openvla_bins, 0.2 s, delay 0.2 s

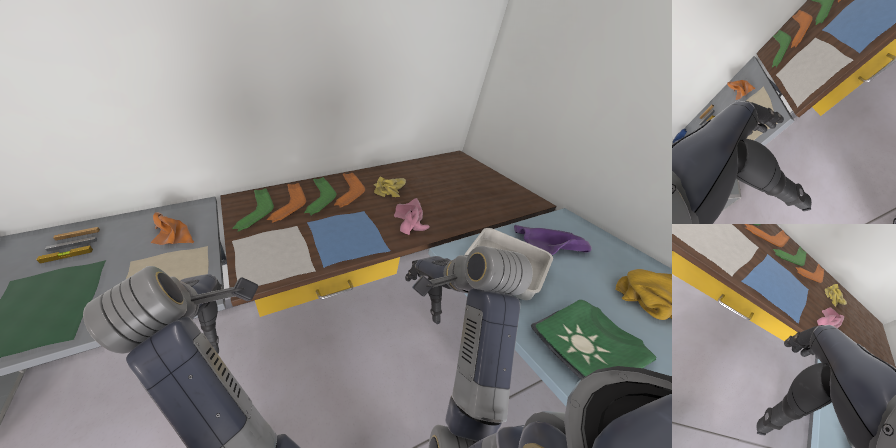R 198 164 626, 0 78 63, -26 -61 75, 96, tips 15 -12 123, 21 106 124, 4 106 125, -13 107 122, -28 104 102. L -222 177 507, 0 78 63, 26 61 -75, 96, tips 15 12 123, 21 -106 124, 4 -106 125, -13 -107 122, -28 -104 102. Base. Head -15 39. Camera 1495, 0 -78 -63

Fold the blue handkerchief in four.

128 128 128 128 128 128 255 128 128 128 128 128 128 128 128 128 128 128 128 128 128 128 128 128 128 128 128 128 255 128 128 128 128 128 128 128 128 128 128 128 128 128 128 128 170 107 131 128 128
